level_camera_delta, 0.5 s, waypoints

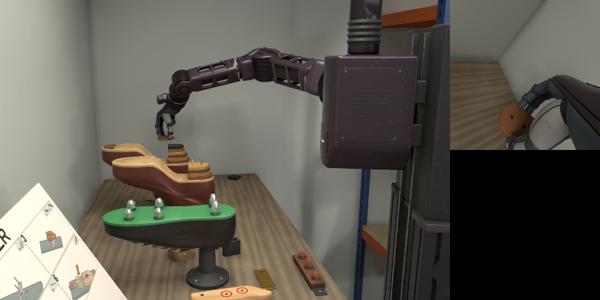R -199 262 1390, 0 100 0, -61 0 79, 38, tips 13 12 105, 20 63 106, 5 63 105, -9 36 47, -18 35 43. Base. Camera 456, 0 22 98, 100 1 0

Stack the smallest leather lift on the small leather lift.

R511452467500472500485t502524495i499488498m500489497r500500500l500500500
